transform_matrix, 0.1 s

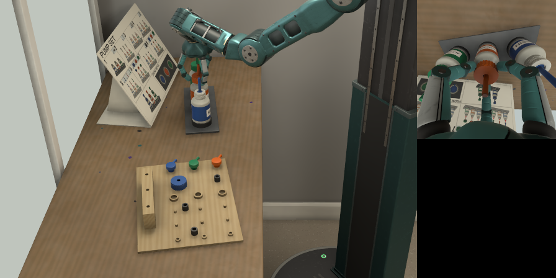R 246 -512 129, 1 -5 -100, 91 41 -1, 44, tips 0 -31 152, 26 15 152, -26 15 152. Base. Camera 1084 1072 1094, -40 -73 -56, -86 51 -5
matrix: -0.414 0.910 0.007 0.246 0.909 0.413 -0.049 -0.512 -0.047 -0.014 -0.999 0.129; gripper: 0.044; thumb: 0.000 -0.031 0.152; index: 0.026 0.015 0.152; middle: -0.026 0.015 0.152
base: 0.000 0.000 0.000

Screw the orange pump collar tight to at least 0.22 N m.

matrix: -0.795 0.606 0.029 0.244 0.605 0.796 -0.039 -0.511 -0.047 -0.014 -0.999 0.129; gripper: 0.043; thumb: 0.000 -0.031 0.151; index: 0.025 0.014 0.151; middle: -0.025 0.015 0.151
